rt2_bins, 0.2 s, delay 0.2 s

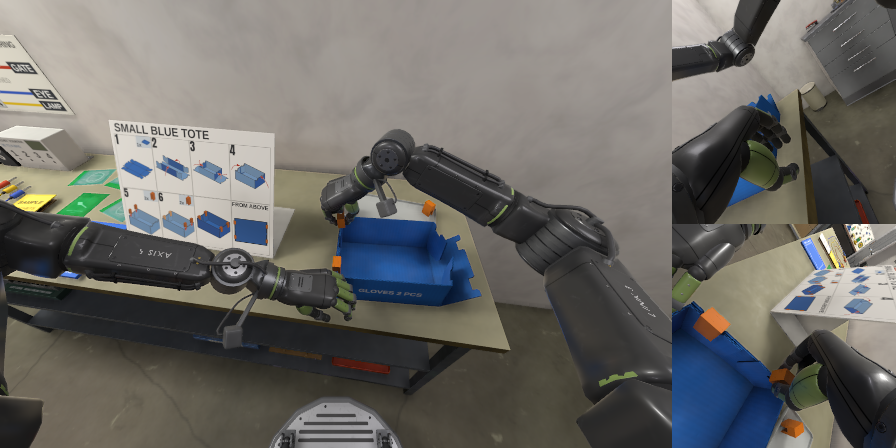R 511 -10 108, 21 -8 -97, 2 100 -7, 5, tips 15 32 124, 16 57 125, 7 45 63, -10 43 55, -22 42 51. L 305 0 43, -1 -42 -91, 2 91 -42, 31, tips 15 -24 124, 21 -69 125, 4 -70 125, -13 -70 121, -31 -72 109. Base. Head 0 46. Camera 103 1 519, 70 0 -72, 0 -100 0

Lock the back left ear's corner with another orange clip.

0 128 127 148 128 128 128 255 128 128 128 128 128 128 128 128 128 128 128 128 128 128 128 128 128 128 128 128 128 174 128 128 128 128 128 128 128 128 128 128 128 128 130 127 128 128 128 128 128 128
